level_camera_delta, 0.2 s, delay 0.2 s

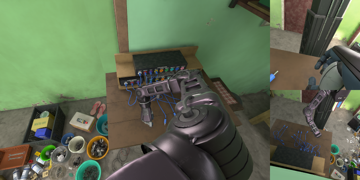R 105 693 273, 39 92 -6, -15 0 -99, 10, tips 14 24 91, 14 56 91, 5 37 63, -8 34 56, -18 32 50. Base. Head -41 54. Camera 744, 0 81 59, 100 0 0

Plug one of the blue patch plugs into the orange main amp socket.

R501500500500500500501t500499500i500500500m500500500r500500500l500500500 B496444496 E500500
